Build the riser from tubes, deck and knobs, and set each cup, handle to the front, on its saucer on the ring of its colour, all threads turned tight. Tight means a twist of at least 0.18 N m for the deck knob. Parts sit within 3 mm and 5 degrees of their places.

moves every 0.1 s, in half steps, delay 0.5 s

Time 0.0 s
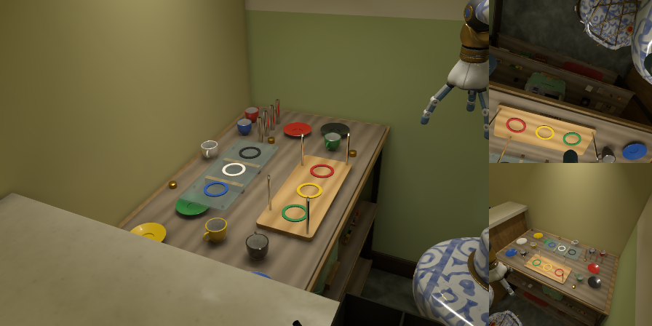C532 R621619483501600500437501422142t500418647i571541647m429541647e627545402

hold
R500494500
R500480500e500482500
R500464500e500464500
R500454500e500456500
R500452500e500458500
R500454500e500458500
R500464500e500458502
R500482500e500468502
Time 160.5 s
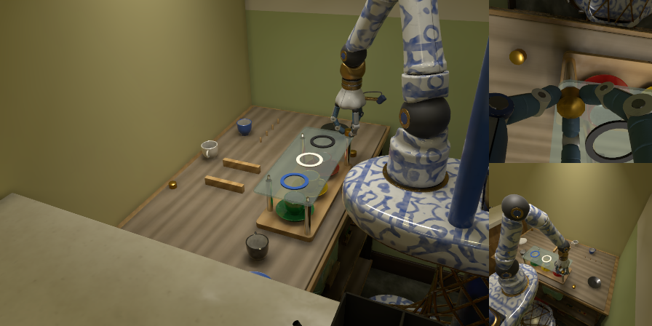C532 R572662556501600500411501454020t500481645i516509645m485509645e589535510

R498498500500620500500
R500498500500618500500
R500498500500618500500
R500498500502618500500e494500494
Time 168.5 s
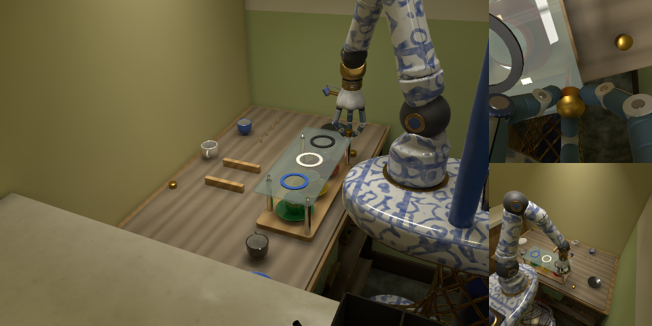C532 R572663556500600500600500506020t500482645i516509645m484508645e577536506

R502498502500568500500t500498500i501500500m499500500
R500498500500524498500t500498500i501501500m499500500
Rt500498500i502501500m499500500
R500500500500500500500t500498500m498501500
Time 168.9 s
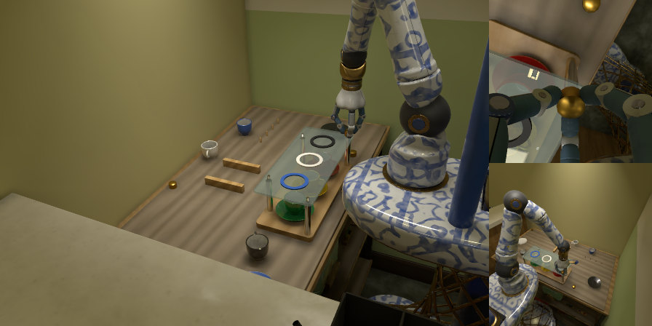C532 R571663556500600500567501426021t500482646i516509646m484509646e572537504

Rm498501499
Rm499500500
R500500500500492500500t500498500i502501500m498501500
R500500500500450500500t500496500i503502500m497502500
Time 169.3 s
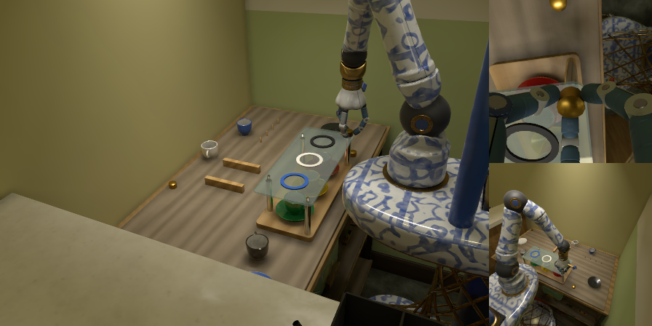C532 R571662556500600500541500409026t500479646i518510646m482510646e569538503

R500500500500406500500i504502500m497503500
R502498500500386500500t500497501
R500498500500382500500m498501501
R500500500500382500500
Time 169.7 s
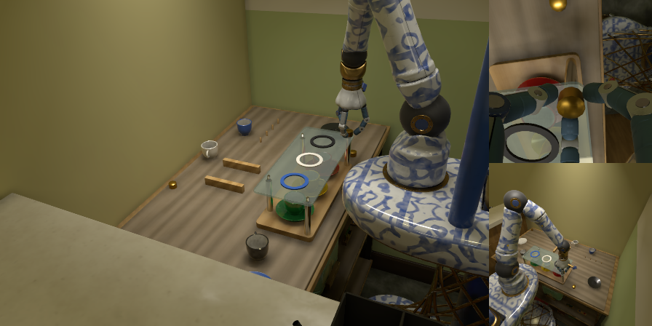C532 R571662556500600500543500410029t500478646i520511646m480511646e569538503

R500500500500382500500
R500500498500382500500
R500498498500382500500
R500498500500382500500
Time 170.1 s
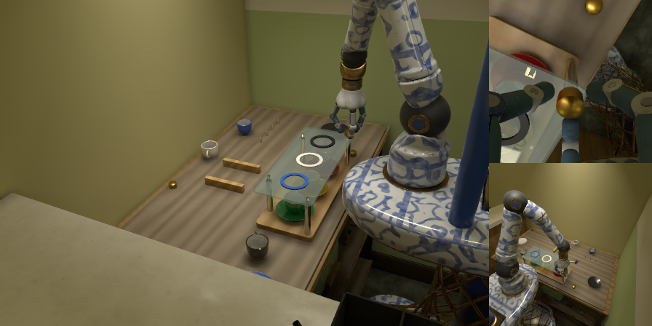C532 R572662556500600500594500467037t500473647i523513646m477513646e575537505

R500500500500382500500
R500500500498382500500
R500500500498382500500
R500500500500382500500
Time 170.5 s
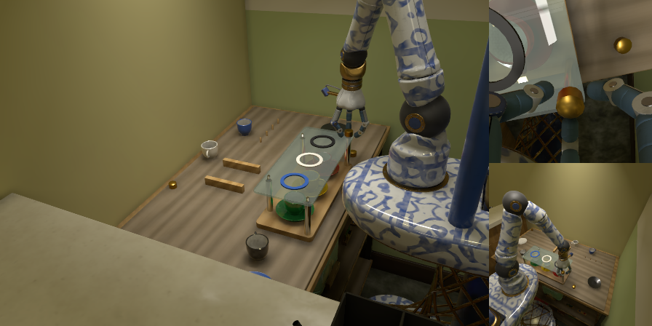C532 R571662556500600501585499553038t500473647i523513646m476513647e579536506

R500500500500384500500
R500500500500384500500
R500500500500382500500
R500498500500380500500
